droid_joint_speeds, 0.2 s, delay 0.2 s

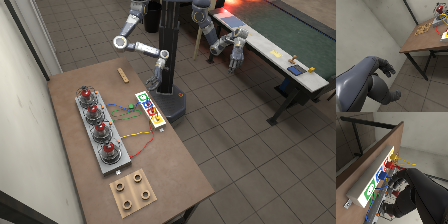R joints 17 60 -110 96 -4 -96 38, 507 -90 116, 46 -72 -52, 84 55 -2, 46, tips 15 16 124, 24 77 125, 6 78 126, -10 40 66, -21 39 60. L joints 80 40 -35 107 62 -86 -24, 452 428 277, 34 -5 -94, -93 14 -34, 42, tips 15 -18 125, 24 -75 125, 6 -75 125, -10 -40 66, -21 -39 60. Torso joints 625. Base. Camera 1517 52 1117, -63 0 -78, -7 100 6

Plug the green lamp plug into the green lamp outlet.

[0.80, 0.08, 0.17, 0.25, 0.49, 0.70, -0.17, 0.52, 0.000, 0.000, 0.000, 0.000, 0.000, 0.000, 0.000, 0.000, 0.000, 0.000, 0.000, 0.000, 0.000, 0.000, 0.000, 0.00, 0.00, 0.00, -0.01, 0.00, 0.00, 0.00, 0.56, 0.000, 0.000, 0.000, 0.000, 0.000, 0.000, 0.000, 0.000, 0.000, 0.000, 0.000, 0.000, 0.000, 0.000, 0.000, 0.000, 0.000, 0.000, 0.00]
